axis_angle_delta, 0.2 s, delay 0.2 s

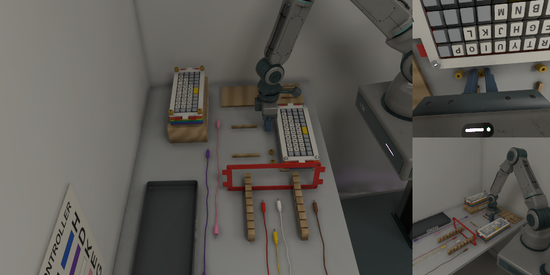R 462 -129 16, 0 0 -100, 14 99 0, 14. Base. Camera 739 930 980, -4 -73 -68, -99 12 -7

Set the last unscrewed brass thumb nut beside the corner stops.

position: 0.0 0.0 -0.2; rotation: -0.53 0.84 0.07 0.1; gripper: 2.6
base: 0.0 0.0 0.0
